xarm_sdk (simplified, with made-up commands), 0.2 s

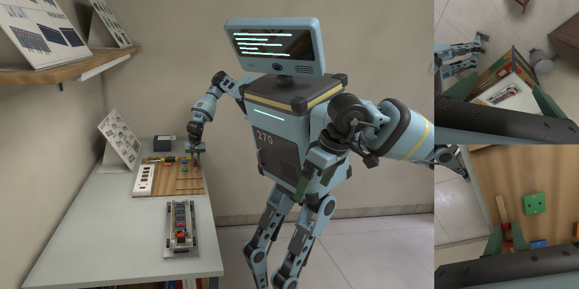R 187 -520 35, 0 0 -100, 91 -41 0, 20. L 341 401 363, 5 -25 -97, 98 18 0, 110. Base. Camera 881 819 715, -49 -79 -35, -85 52 2
right.set_servo_cartesian([187.3, -519.9, 35.2, -179.8, 0.1, 65.6])
right.set_gripper_position(153)
left.set_servo_cartesian([340.6, 401.0, 362.6, -179.9, 14.5, 100.7])
left.set_gripper_position(850)
base.move(0.0, 0.0, 0.0)

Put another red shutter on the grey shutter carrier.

right.set_servo_cartesian([186.7, -519.8, 32.6, -179.8, 0.1, 65.6])
left.set_servo_cartesian([340.8, 401.1, 362.6, -179.9, 14.5, 100.7])
base.move(0.0, 0.1, 0.0)
